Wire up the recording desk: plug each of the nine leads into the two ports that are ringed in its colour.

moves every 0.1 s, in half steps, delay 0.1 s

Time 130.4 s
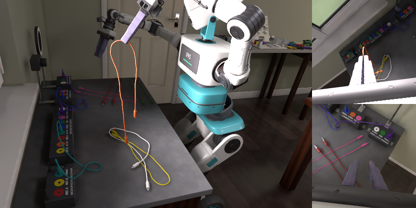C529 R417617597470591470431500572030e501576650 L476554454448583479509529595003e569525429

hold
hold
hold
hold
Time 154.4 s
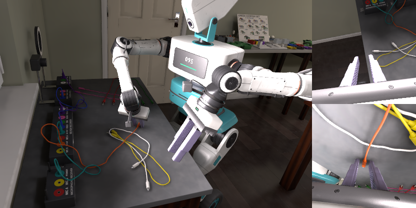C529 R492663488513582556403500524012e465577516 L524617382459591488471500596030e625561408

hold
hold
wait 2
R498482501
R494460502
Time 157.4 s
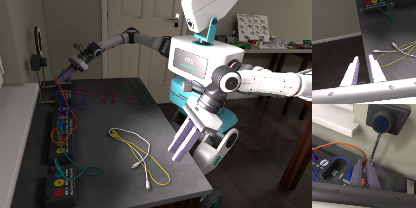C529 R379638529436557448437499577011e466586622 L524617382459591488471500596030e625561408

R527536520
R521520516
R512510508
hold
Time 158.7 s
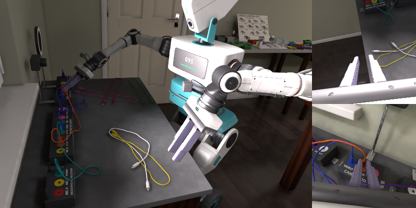C529 R384648532436557448436500577011e469588625 L524617382459591488471500596030e625561408

R501522504
hold
hold
hold
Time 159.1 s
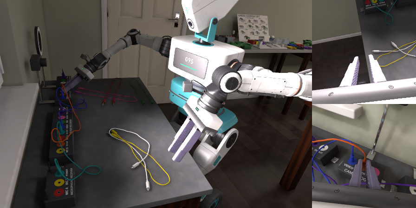C529 R384649533436556448437500577011e469588625 L524617382459591488471500596030e625561408

R501532504
R501546504
R502544506
R502540506505502492500
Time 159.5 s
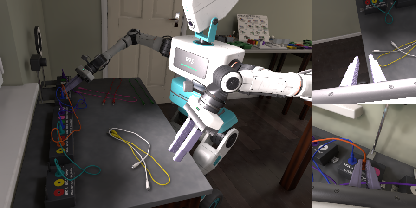C529 R384650532435554447436499577011e469588625 L525617382459590488471500596030e625561408

R500522504
R499504503
R499494503
R498490501
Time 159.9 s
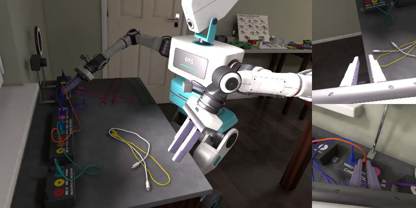C529 R384650532437558448437500577011e469588625 L524617382460591488471500596030e625561408

R498494501
R498498501
R498500501
hold
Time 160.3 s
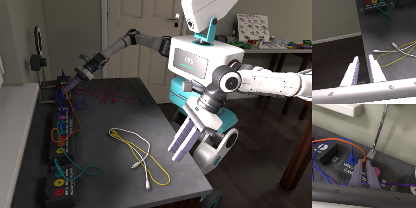C529 R384650532437558448437500578011e469587624 L524617382459591488471500596030e625561408

hold
R499494503
R499490503
R498488501
hold
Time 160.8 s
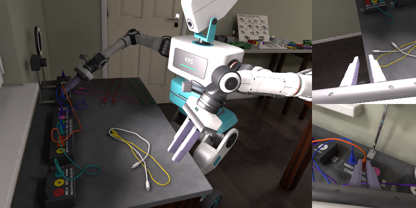C529 R384650532437558449437500578011e469587624 L524617382460591488471500596030e625561408

hold
R498500501
R499508503
hold
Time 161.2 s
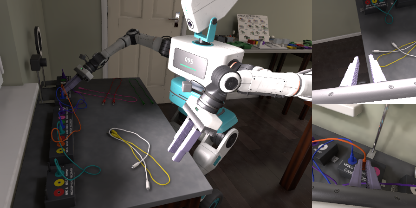C529 R384650532437558448437500578011e469587624 L524617382459591488471500596030e625561408

R499504503
hold
hold
R498504501502500499510
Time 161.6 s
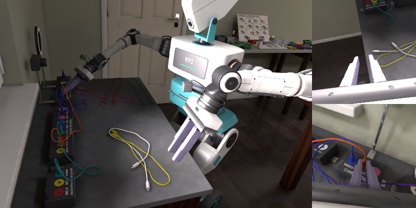C529 R384650532437557448437500578011e469587625 L524617382459591488471500596030e625561408

hold
hold
hold
R503496501 L501500502500498500485
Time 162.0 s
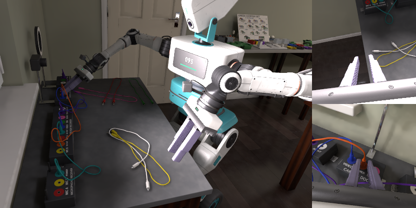C529 R384651533437558449437500578021e469587624 L524617382460591488471500596030e625561408

R510486509 L500506506501492497500
R521474518501500497500 L503514514504486492500
R533458526504500494500 L503522520504476488500
R545446535506500493500e548508538 L503528526505468485500
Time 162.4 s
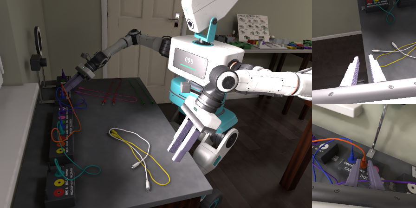C529 R387646535437559449437500578021e474589629 L525619384464592486463500593022e622559408

R560434542507496491500e557510539 L505536532510460481500
R573428548510490488509e560516535 L507544536514454480500e444492493
R583426546513484484500e553516529 L506552538516452479500
R589428546517480483500e539514518 L506556538516452481500
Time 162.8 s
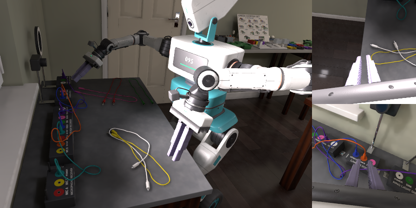C529 R401631545444567451433499575021e487592637 L526628392483597486436500577015e611557406

R593432545519476482500e525512510 L506564538518452485500
R596436546520472480500e510506505 L506572538519454487500
R602444546525468480500e497500499 L505576530517462489500
R604454545525466480500e490498497 L502570523512474493500e479536489
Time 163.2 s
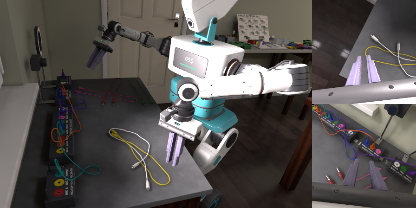C529 R422616555463580453420499560030e491594639 L527643400498600496413500549015e601559405

R596478539524468483500e496498500 L502554512506488498500e493538488
R580506532521472488500 L501536504502496499500e499528492
R549522518514482493500 L499516503
R522530507
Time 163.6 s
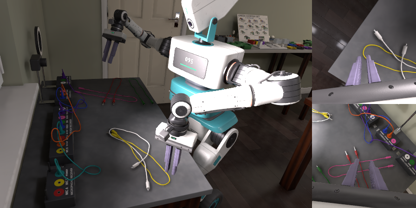C529 R441613563481590461409498541030e492595639 L527653402501600500409501541015e599565403

R507522502 L500500500
hold
hold
hold
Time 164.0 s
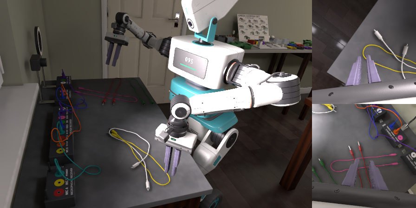C529 R443617564483591462408499540030e494595640 L527653402500600500409500542015e599565403

L499510503500492500500
L500520504500482500500
L500524506500476500500
L500524506500476500500
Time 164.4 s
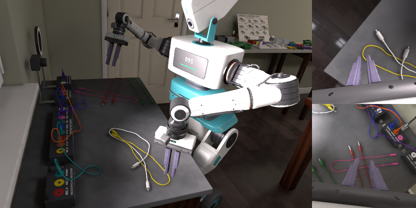C529 R443617564483591462408499540030e494595640 L527657403500600500405500531015e598566403

L501530504500484500500
L501534502500490500500
L500528500
L500518500
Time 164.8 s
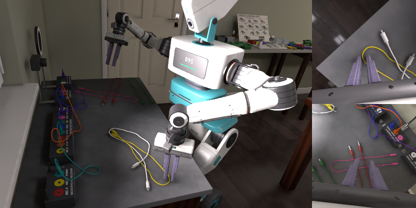C529 R443617564483591462408499540030e494595640 L527663404500600500402500522015e597568403

L500508500
hold
L500502500500500500486
hold
hold
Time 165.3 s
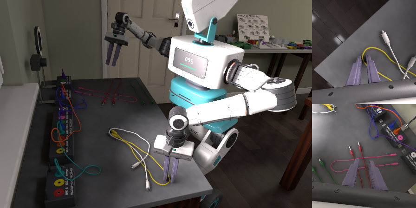C529 R443617564483591462408499540030e494595640 L527664404500600500402500522007e597569403

hold
hold
hold
L499468503
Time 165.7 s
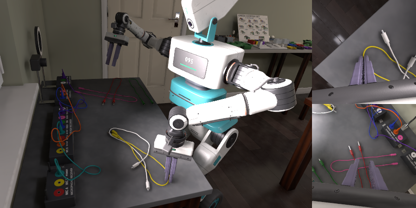C529 R443617564483591462408499540030e494595640 L527664404500600500402500522003e597569402

L494432507
L483400517497500503500e509454512
L472382527495500508500e508444516
L461372538493502515500
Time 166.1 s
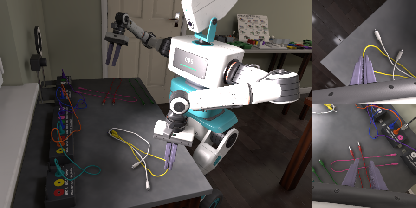C529 R443617564483591462408499540030e494595640 L523644407496600498402497522003e599560405

L455372546489502523500
L451374552488502530500
L447374554488504536500e525456521
L448382551489506540500e528462519
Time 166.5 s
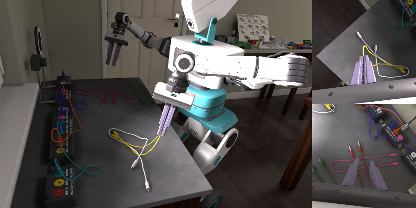C529 R443617564483591462408499540030e494595640 L513616418474596488406478525003e603549409

L453390547493508539500e527472516
L461402540495508534500
L468412533496508529500
L473424525498508522500
